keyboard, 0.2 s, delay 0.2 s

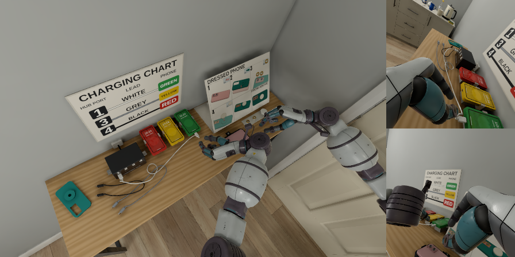R 398 756 472, -68 71 -18, -71 -58 40, 9, tips 22 37 154, 23 79 155, 8 54 92. L 129 834 424, -59 50 63, 66 -14 73, 5, tips 22 -40 153, 24 -76 155, 9 -54 93. Base. Camera 926, 8 86 51, 100 -9 0

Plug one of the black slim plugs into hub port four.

R> x1 B 0 9 -0.1
